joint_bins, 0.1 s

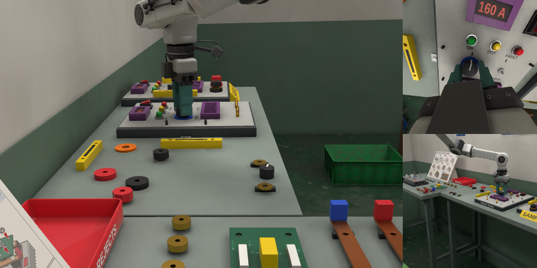R joints -23 55 95 79 -56 -80 -79, 749 -213 49, 0 0 -100, 31 -95 0, 41. Torso joints 567. Base. Camera 734 823 310, -3 -95 -30, -100 3 -3

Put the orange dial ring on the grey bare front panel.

126 130 127 132 126 125 129 111 128 128 128 128
